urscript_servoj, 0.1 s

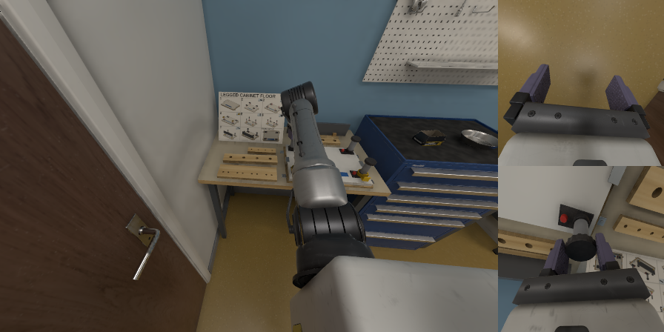R joints -16 107 -100 50 28 61 137, -21 -892 968, 0 0 -100, 90 43 0, 46. L joints 24 -11 138 49 6 8 140, 75 359 392, -31 43 -84, 93 31 -19, 94. Torso joints 336. Base. Head -85 44. Camera 167 -82 1490, 6 -72 -69, -100 -9 0
servoj([-0.2707, 1.8663, -1.7396, 0.8696, 0.4946, 1.0700, 2.3871]) # right
rq_move(130) # right
servoj([0.4244, -0.1918, 2.4091, 0.8471, 0.1016, 0.1470, 2.4352]) # left
rq_move(0) # left
set_torso([0.336])
set_base([0.000, 0.000, 0.0000])
set_head([-1.4823, 0.7678])

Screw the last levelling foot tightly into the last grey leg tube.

servoj([-0.2723, 1.8654, -1.7392, 0.8688, 0.4958, 1.0704, 2.3967]) # right
rq_move(100) # right
servoj([0.4247, -0.1928, 2.4090, 0.8479, 0.1018, 0.1469, 2.4355]) # left
set_base([0.000, 0.000, 0.0003])
set_head([-1.4803, 0.7690])
